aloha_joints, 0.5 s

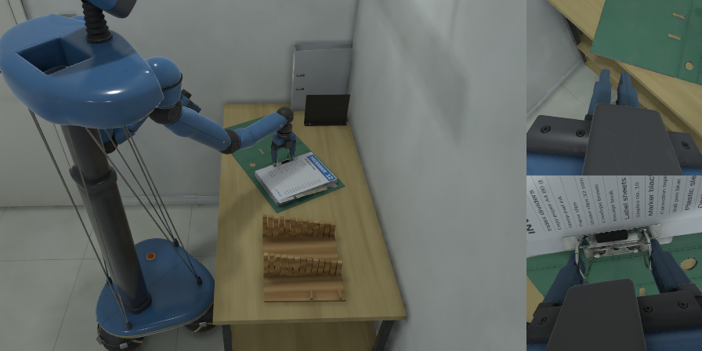R joints 3 36 55 0 -91 104, 642 -248 836, 0 0 -100, -96 29 0, 84. L joints -12 -10 138 -1 -85 0, 470 133 1000, 67 -14 -73, -21 -98 -1, 13. Torso joints 696. Base. Camera -586 -1259 2155, 54 50 -67, 68 -73 1
[-0.214, -0.177, 2.412, -0.009, -1.481, -0.001, 0.14, 0.056, 0.633, 0.959, -0.003, -1.589, 1.812, 0.89, 0.696, 0.000, 0.000, 0.000]

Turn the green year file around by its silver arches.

[-0.214, -0.176, 2.411, -0.009, -1.481, -0.001, 0.14, 0.012, 0.610, 0.998, -0.002, -1.605, 1.487, 0.80, 0.696, 0.000, 0.000, 0.000]
